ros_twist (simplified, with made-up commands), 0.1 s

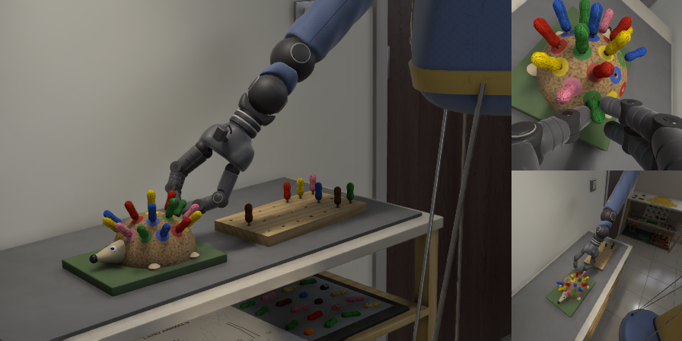R 640 -301 899, 52 46 -72, 85 -25 45, 11, tips 0 -17 178, 15 12 178, -15 19 178. Base. Camera 55 1146 1357, 28 -93 -25, -96 -28 -3

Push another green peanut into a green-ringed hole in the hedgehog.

twist: {linear: {x: -0.007, y: -0.023, z: 0.015}, angular: {x: 0.00, y: 0.00, z: 0.00}}
gripper: {position: 0.013}
thumb: {thumb_x: 0.000, thumb_y: -0.010, thumb_z: 0.007}
index: {index_x: 0.000, index_y: 0.009, index_z: 0.005}
middle: {middle_x: 0.000, middle_y: 0.000, middle_z: 0.000}
cmd_vel: {linear: {x: 0.000, y: 0.000}, angular: {z: 0.00}}
